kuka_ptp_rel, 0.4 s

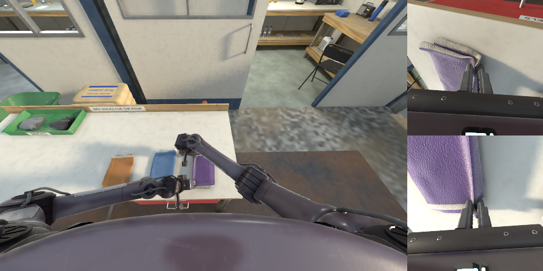R joints 35 -10 -51 47 -26 -78 76, 509 55 853, 17 -21 -96, 5 98 -20, 8. L joints 25 49 -83 108 -13 -35 103, 342 64 851, 33 -40 -86, 4 91 -41, 7. Torso joints 894. Base. Head 0 54. Camera 128 3 1595, 58 0 -81, 0 -100 0

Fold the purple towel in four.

R: PTP_REL {A1 0.43, A2 -0.73, A3 -0.08, A4 -1.30, A5 0.39, A6 0.19, A7 -0.22}
R: GRIP(4.6)
L: PTP_REL {A1 -0.06, A2 0.11, A3 0.04, A4 -0.32, A5 0.07, A6 0.45, A7 -0.13}
L: GRIP(4.7)
